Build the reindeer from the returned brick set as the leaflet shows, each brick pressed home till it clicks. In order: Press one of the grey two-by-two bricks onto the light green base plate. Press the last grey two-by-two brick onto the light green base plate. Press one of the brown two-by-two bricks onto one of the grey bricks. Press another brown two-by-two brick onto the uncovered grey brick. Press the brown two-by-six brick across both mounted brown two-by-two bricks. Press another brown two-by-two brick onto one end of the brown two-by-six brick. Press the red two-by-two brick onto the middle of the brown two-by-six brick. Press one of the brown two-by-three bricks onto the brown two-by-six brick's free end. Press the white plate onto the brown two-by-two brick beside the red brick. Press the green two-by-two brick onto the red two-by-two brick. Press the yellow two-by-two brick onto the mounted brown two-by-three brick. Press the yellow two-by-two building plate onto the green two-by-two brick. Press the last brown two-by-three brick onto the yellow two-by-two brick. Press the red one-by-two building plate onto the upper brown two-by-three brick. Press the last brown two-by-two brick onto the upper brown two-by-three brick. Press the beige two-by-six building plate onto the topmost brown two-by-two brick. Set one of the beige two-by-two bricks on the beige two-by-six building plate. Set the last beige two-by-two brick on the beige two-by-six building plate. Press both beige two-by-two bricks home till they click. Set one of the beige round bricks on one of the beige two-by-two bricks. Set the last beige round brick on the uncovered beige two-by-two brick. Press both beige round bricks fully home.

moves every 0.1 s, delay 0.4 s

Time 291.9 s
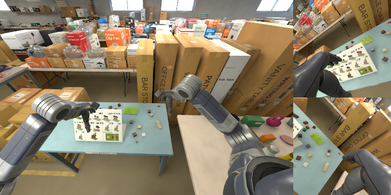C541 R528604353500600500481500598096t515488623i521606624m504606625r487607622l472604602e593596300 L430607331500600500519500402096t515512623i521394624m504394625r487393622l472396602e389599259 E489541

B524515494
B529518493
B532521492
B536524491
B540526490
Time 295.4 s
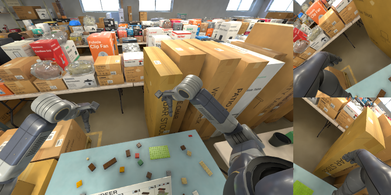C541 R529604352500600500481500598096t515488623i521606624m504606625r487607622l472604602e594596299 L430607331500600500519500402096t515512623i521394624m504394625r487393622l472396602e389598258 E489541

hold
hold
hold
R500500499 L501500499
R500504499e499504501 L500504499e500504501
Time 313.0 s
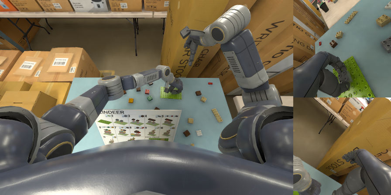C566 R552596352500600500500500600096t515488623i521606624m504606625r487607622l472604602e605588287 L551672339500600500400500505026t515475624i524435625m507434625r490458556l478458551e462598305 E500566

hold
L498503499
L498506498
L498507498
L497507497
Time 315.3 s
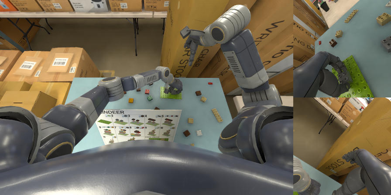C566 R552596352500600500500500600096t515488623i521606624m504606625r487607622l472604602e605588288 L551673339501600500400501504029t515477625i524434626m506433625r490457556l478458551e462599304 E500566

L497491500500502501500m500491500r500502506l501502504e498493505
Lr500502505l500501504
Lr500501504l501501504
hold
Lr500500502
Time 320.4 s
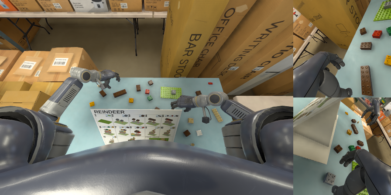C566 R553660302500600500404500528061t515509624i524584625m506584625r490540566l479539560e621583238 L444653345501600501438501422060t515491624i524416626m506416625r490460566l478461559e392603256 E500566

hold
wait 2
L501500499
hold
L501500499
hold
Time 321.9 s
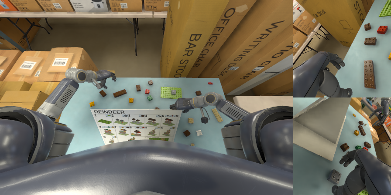C566 R553669301500600500401500517058t515510624i524583625m506583625r490540566l479539560e619588242 L438653345501600500443501418060t515491624i524416626m506416625r490460566l478461559e392603253 E500566

R500500499t500504500i500495500m500495500
Rt500504500i500495500m500495500
Rt500504500i500495500m500495500
Rt500504500i500495500m500495500
Rt500504500i500495500m500495500
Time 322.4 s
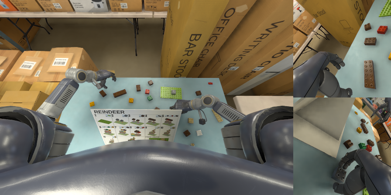C566 R553675301500600500401500517043t515517624i524575625m506575625r490540566l479539560e617591241 L438653345501600500443501418060t515491624i524416626m506416625r490460566l478461559e392603253 E500566

Rt500505500i500495500m500495500
Rt499500500i500497500m500497500
Rt501512497i499495498m500495497r500500499l500500499
Rt502525492i498490496m500490495r500500497l500500497
Rt503534488i498486495m499486494l501500497
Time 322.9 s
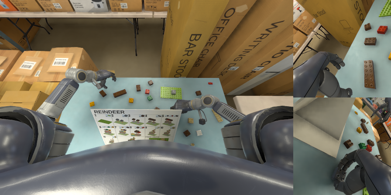C566 R553675301500600501401500517031t515522624i524568625m506568625r490540566l479539560e617591242 L438653345501600500443501418060t515491624i524416626m506416625r490460566l478461559e392603253 E500566

Ri498485495m499486494r500500497
Ri498484495m499485494r500500497l501501498
R500498500l501501498
R500490500r500500497l500500498
R499480500r500500497l500500498
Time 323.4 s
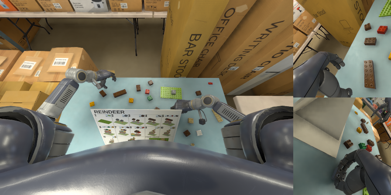C566 R553675301500600500401500517026t515525624i523566625m507566625r490540564l478539558e617591242 L438653345501600500443501418060t515491624i524416626m506416625r490460566l478461559e392603253 E500566

R497471505500499500500e508485508
R494467512500498500500r500501498l500501498
R487475526500497500500
R480485539500496500500
R477492544500496500500r500501499l500501498e490507553
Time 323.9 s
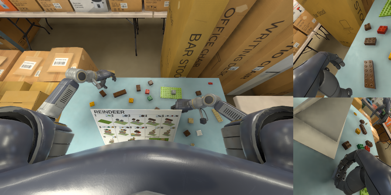C566 R553672301500600500401500517026t515525624i523566625m506566625r490540560l479540555e619589241 L438653345501600500443501418060t515491624i524416626m506416625r490460566l478461559e392603253 E500566

R478497545500497500500e486506552
R478501544500497500500e481506549
R479505542501497500500r499501499e477507545
R483513535501497500500e476509536
R487520526501498500500e478511526
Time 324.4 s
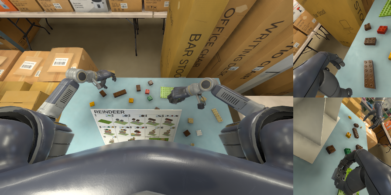C566 R545660318500600500401500511026t515525624i523566625m506566625r490541558l478541552e618587261 L438653345500600500443501418060t515491624i524416626m506416625r490460566l478461559e392603253 E500566

R493521513501499500500e484510513
R499517503
R501510499
hold
hold
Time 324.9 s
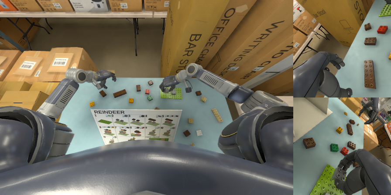C566 R535665339500600499400500505026t515525624i523566625m506566625r490542556l478542551e606592283 L438653345501600500443501418060t515491624i524416626m506416625r490460566l478461559e392603252 E500566

hold
R501501500
R502503501500500501500
R501505500
R500505500
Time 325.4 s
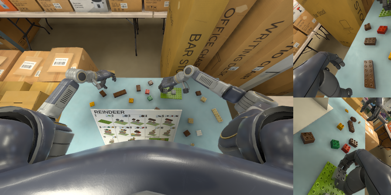C566 R534670340500600500400500505026t515525624i523566625m506566625r490542556l478542551e604594284 L438653345501600500443501418060t515491624i524416626m506416625r490460566l478461559e392603252 E500566

R500504500
R501503499
R500502499
R500502498
hold
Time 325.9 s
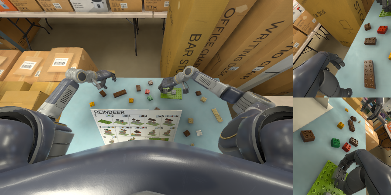C566 R535672341499600500400499505026t515525624i523566625m506566625r490542556l478542551e603596283 L438653345501600500443501418060t515491624i524416626m506416625r490460566l478461559e392603252 E500566

hold
R500503499
R500506499
R500506498
R501506498
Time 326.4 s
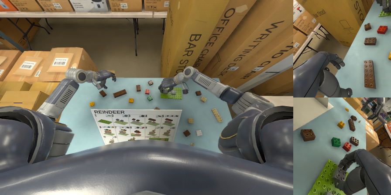C566 R535673341499600500400499505026t515525624i523566625m506566625r490542556l478542551e602596283 L438653345501600500443501418060t515491624i524416626m506416625r490460566l478461559e392603252 E500566

R501507497
R501508497
hold
hold
R501506498
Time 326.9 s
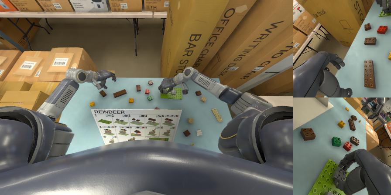C566 R535674341499600500400499505026t515525624i523566625m506566625r490542556l478542551e602597283 L438653345501600501443501418060t515491624i524416626m506416625r490460566l478461559e392603253 E500566

R501505498
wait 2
R500502498t501516496i499492498m500492497
R500500499t500499500i500499500m500499500
R500500499t500499500i500501500m500501500
R500498499t500498500i500503500m500503500
R501491499t500498500i500504500m500504500
R500483499500499501500t500494500i500509500m500509500r500499502l500499501e506491503
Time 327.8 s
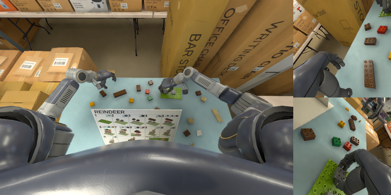C566 R535674341499600500400499505026t515525624i523566625m506566625r490542556l478542551e602597283 L438653345501600500443501418060t515491624i524416626m506416625r490460566l478461559e392603253 E500566

R499478497500495501500t500492500i500509500m500510500r501497503l501498505e506488505
R498478493500490500500t500494500i500507500r500499506l500499504e504488507
R495482487500486500500l501498504
R491487481500484500500r500499503l500499504
R489491478500484500500i500501500r500500502l501499504
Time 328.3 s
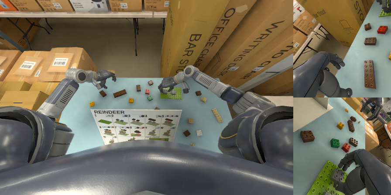C566 R534670341499600500400499504036t515520624i523571625m506571625r490542557l478542551e603595283 L438653345501600500443501418060t515491624i524416626m506416625r490460566l478461559e392603252 E500566

R490495476500483500500r500500502
R490497476500483500500r500500502
R489498476500483500500r500500502l500500501e496496509
R489499476500483500500
R489500476500483500500
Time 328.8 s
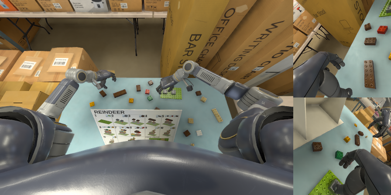C566 R531662333499600500402499479049t515514624i523578625m506578625r490540563l478539558e605591286 L438653345501600500443501418060t515491624i524416626m506416625r490460566l478461559e392603252 E500566

R489501475500484500500
R489502475500484500500
R489503476500483500500
R489505477500483500500e488499513
R491509481500485500500
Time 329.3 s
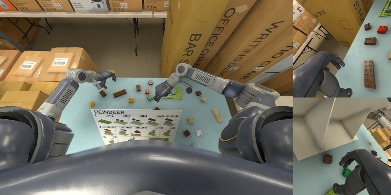C566 R525661320499600500415499448049t515514624i523578625m506578625r490540565l478539560e603590290 L438653345501600500443501418060t515491624i524416626m506416625r490460566l478461559e392603252 E500566

R494511485500487500500
R497511490500490500500
R499509495500493500500
R500505498500496500500
hold
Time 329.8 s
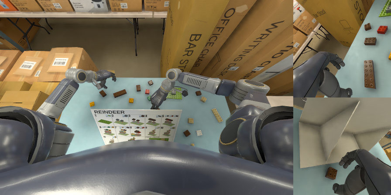C566 R519663309499600500433500426049t515514624i523578625m506579625r490540565l478539560e597590295 L438653345501600500443501418060t515491624i524416626m506416625r490460566l478461559e392603252 E500566

hold
R500500499
hold
hold
R501508499500500499500t500505500i500495500m500495500
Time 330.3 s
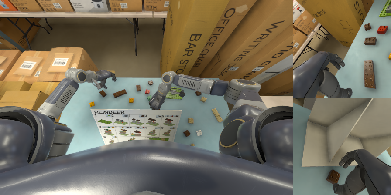C566 R518668305499600500445500417049t515514624i523578625m506579625r490540565l478539560e594592297 L438653345501600500443501418060t515491624i524416626m506416625r490460566l478461559e392603252 E500566

R502516499500501499500
R502517499t500505500
R501514499t500504500i500496500m500496500
R501508499t500504500i500496500m500496500
Rt500504500i500496500m500496500
R500500499t500504500i500496500m500496500
R500500499t500504500i500496500m500496500
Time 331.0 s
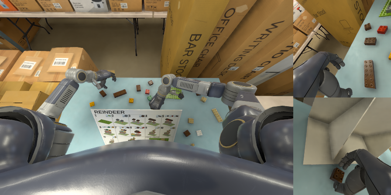C566 R518674305500600500444500417040t515519624i523574625m506574625r490540565l478539560e592595296 L438653345501600500443501418060t515491624i524416626m506416625r490460566l478461559e392603252 E500566

Rt500504500i500496500m500496500
Rt500501500i501500500m500499500
Rt501513497i500495499m500495498r500501499l500500499
Rt502525492i499489497m499490496r500500497l501500497
Rt503532488i498485495m499486494
Rr500500497l501501497
Rt503531489i498483495m500484494r500500497l501501497
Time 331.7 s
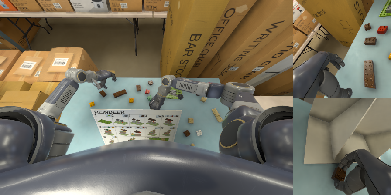C566 R518675305500600500444500417029t515524625i524568625m506568625r490540565l478539560e592596295 L438653345501600500443501418060t515491624i524416626m506416625r490460566l478461559e392603252 E500566

Rt503530489
Rr500500497l500500498
hold
R500498499t503531488i497484495r500501497l500500498
R500490499e502493504
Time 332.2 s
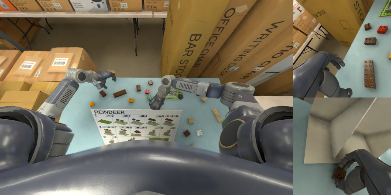C566 R518676305500600500444500417026t515527624i524567625m506567625r490540562l479539556e592596295 L438653345501600500443501418060t515491624i524416626m506416625r490460566l478461559e392603252 E500566

R501481500
R502476501500504500500r500501499l500501499
R502475503500509500500
R506478510500514500500
R509483516500516500500r499501499l500501499
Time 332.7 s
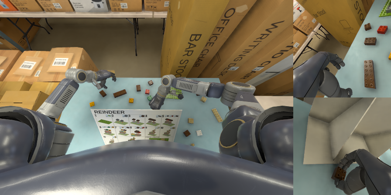C566 R518674305500600500444500417026t515526624i524567625m507567625r490541558l479540553e592594296 L438653345501600500443501418060t515491624i524416626m506416625r490460566l478461559e392603252 E500566

R510489520500517500500e512494493
R511494522500518500500e510496493
R512496523500517500500e509499492
R512496523500517501500e507500492
R512497523500517501500e506500492
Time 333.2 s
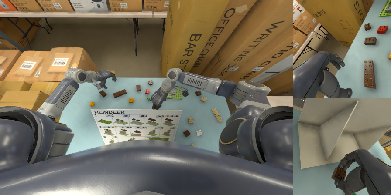C566 R521662310501600500429500429026t515526624i524567625m507567625r490542557l478541552e599590293 L438653345501600500443501418060t515491624i524416626m506416625r490460566l478461559e392603252 E500566

R511499523500517500500e505500493
R511500523501517500500e504501494
R511500522501517500500e504501494
R512502522500518500500e503502495
R511504522500517500500e501503496
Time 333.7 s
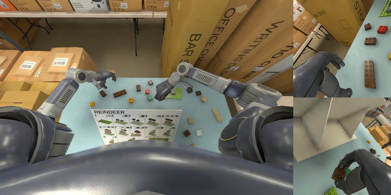C566 R527659323500600499410499457026t515526624i524567625m507567625r490542556l478542551e604589288 L438653345501600500443501418060t515491624i524416626m506416625r490460566l478461559e392603252 E500566

R510507519501516500500e500504496
R508510514501514500500
R504511508500511500500
R501509503500508500500
R501506500
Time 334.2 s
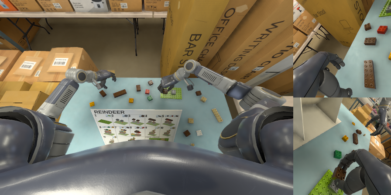C566 R533660336499600499401499489026t515526624i524567625m507567625r490542556l478542551e606590285 L438653345501600500443501418060t515491624i524416626m506416625r490460566l478461559e392603252 E500566

hold
hold
hold
R500501500t504531488m499484493r500501500
R499503500
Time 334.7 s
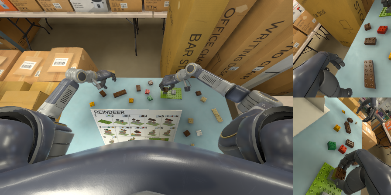C566 R535665341499600500400499508026t515526624i524567625m507567625r490542556l478542551e606593283 L438653345501600500443501418060t515491624i524416626m506416625r490460566l478461559e392603252 E500566

R499503499499499501500
R500503499
R500503499500500500500
R500503499
R500502499
R500502499
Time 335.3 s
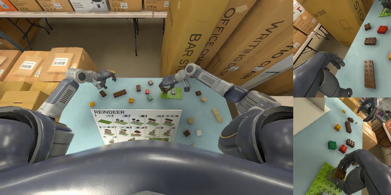C566 R535667341499600499400499507026t516526624i524567625m507567625r490543556l478542551e605594283 L438653345501600500443501418060t515491624i524416626m506416625r490460566l478461559e392603252 E500566

hold
hold
R501503498
R501505498
R501506498
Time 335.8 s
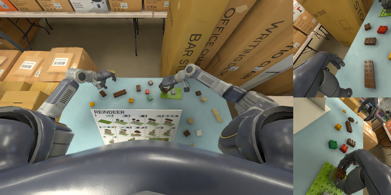C566 R535668341499600499400499507026t516526624i524567625m507567625r490543556l478542551e604594283 L438653345501600500443501418060t515491624i524416626m506416625r490460566l478461559e392603252 E500566

R501506498
R501507497
R501508497
R501508497
hold
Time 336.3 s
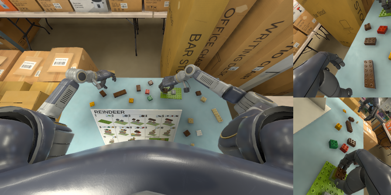C566 R535669341498600499400499507026t516526624i524567625m507567625r490543556l478542551e604595283 L438653345501600500443501418060t515491624i524416626m506416625r490460566l478461559e392603253 E500566

R501506498
R501505498
R501504498
hold
hold
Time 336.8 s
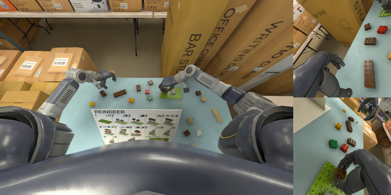C566 R535670341498600500400498507026t515526624i524567625m507567624r490543556l478542551e604595283 L438653345501600501443501418060t515491624i524416626m506416625r490460566l478461559e392603253 E500566

R501502499t501517496i499492498m499492498
R500500499t499500500i500499500m500499500
R500499499t500498500i500501500m500501500
R500498499t500498500i500503500m500503500
R501491499t500498500i500504500m500504500e504494502
R502482499t500493500i500508500m500508500r500499502l500499501e507489502
R506473499501499500500t500485500i500515500m500515500r500500504l501497503e510486500
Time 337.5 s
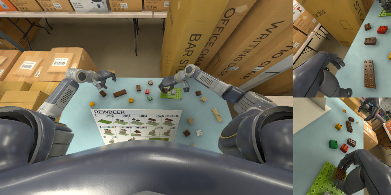C566 R535669341499600499400499507028t515524624i524567625m507567625r490543556l478542551e604595283 L438653345501600500443501418060t515491624i524416626m506416625r490460566l478461559e392603253 E500566

R513469499501497500500t500487500m500512500r500499504l501498505e512485498
R528475498500496500500t500492500r500498506e514487492
R541483497500495500500i500502500r500498505l500500502e514490487
R547491497500495500500r500499504l500500502e512492486
R548496497500495500500e509494488
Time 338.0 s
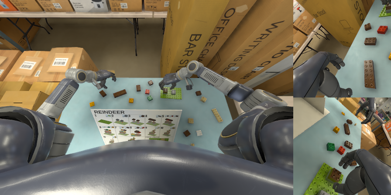C566 R536662341499600500400499506045t515517624i524577626m507577625r490542558l478540552e607591283 L438653345501600500443501418060t515491624i524416626m506416625r490460566l478461559e392603252 E500566

R548499497500495500500r500500502e507495491
R548501498500495499500l501500502e505495494
R548504498500495499500e504495497
R548506497500495499500
R547508497500495500500l500500501
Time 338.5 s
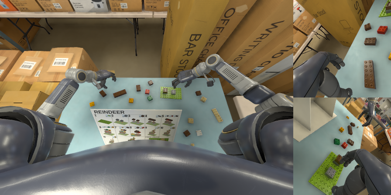C566 R560653340499600500400499496061t515509624i524584625m507584625r490540565l478539557e614585276 L437653345501600500443501418060t515491624i524416626m506416625r490460566l478461559e392603252 E500566

R545511498500496500500
R537518498500496499500e495500511
R528522498500496499500
R516521498500497499500
R506518498500498499500
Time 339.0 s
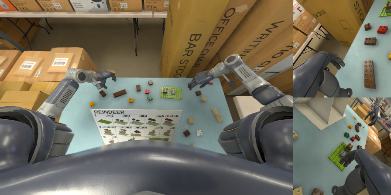C566 R587657339499600501401499487061t515509624i524584625m507584625r490540566l479539559e616584273 L438653345501600500443501418060t515491624i524416626m506416625r490460566l478461559e392603252 E500566

R502510499
hold
R499500499
hold
hold
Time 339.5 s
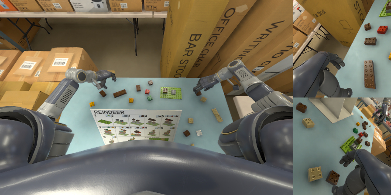C566 R598668338499600500402500482061t515509624i524584625m507584625r490540566l479539559e612586278 L437653345500600500443501418060t515491624i524416626m506416625r490460566l478461559e392603252 E500566

hold
hold
R499499499
R499499499500499500500
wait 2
R501507499t500505500i500495500m500495500
R502515499500501500500
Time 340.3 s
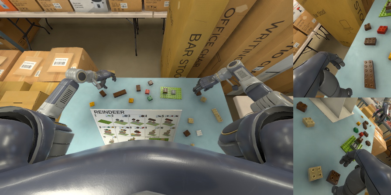C566 R598668339500600500402500482061t515509624i524584625m507584625r490540566l479539559e612587279 L438653345501600500443501418060t515491624i524416626m506416625r490460566l478461559e392603252 E500566

R502517499t500505500i500495500m500495500
R501514499t500504500i500495500m500495500
R499508498t500504500i500495500m500495500
Rt500504500i500495500m500495500
Rt500504500i500495500m500495500
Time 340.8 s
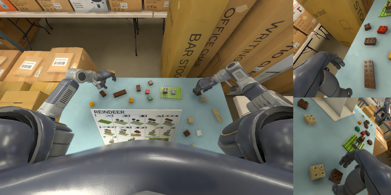C566 R598672339500600500402500482053t515513624i524580625m507580625r490540566l479539559e610588280 L438653345501600500443501418060t515491624i524416626m506416625r490460566l478461559e392603252 E500566

Rt500504500i500495500m500495500
Rt500504500i500495500m500495500
Rt500504500i500494500m500495500
Rt500504500i500494500m500495500
R500499499t500505500i500494500m500495500
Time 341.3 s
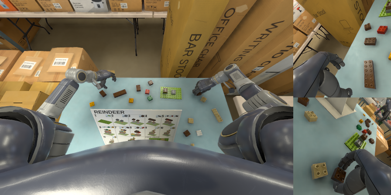C566 R598675338500600500402500482041t515518624i524573626m507573625r490540566l479539559e608590282 L438653345501600500443501418060t515491624i524416626m506416625r490460566l478461559e392603252 E500566

Rt499500500i500497500m500495500
Rt500507499i499496499m499497499
Rt501521495i499491497m499493497r500500497l500500498
Rt503533489i498486495m499488494l501500497
Rt504534488i498485495m499486494r500500497
